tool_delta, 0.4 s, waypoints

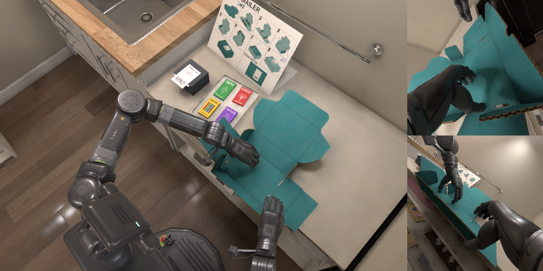R 130 1144 267, 15 79 59, 20 -61 76, 75, tips 15 1 125, 21 91 125, 4 92 125, -13 92 122, -27 90 109. L 59 1182 486, 12 97 22, -87 -1 50, 69, tips 15 -7 125, 21 -95 124, 5 -87 125, -12 -87 122, -27 -88 110. Base. Camera 1979, -8 89 45, 100 9 0

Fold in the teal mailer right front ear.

R485551522500500500501t500500500i500500500m500500499r500500500l499503498 L502502508497501501498t500501500i502504501m500500500r499500500l500498500 B500500500
